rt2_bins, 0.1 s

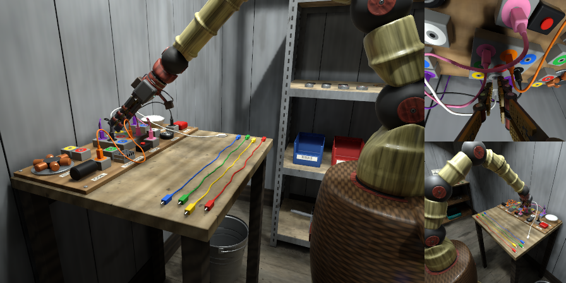R 825 38 80, 65 26 -71, -34 94 2, 11. Base. Camera 191 737 310, 37 -87 -31, -92 -39 0

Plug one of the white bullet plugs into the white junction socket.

0 129 129 128 128 128 128 255 128 128 128
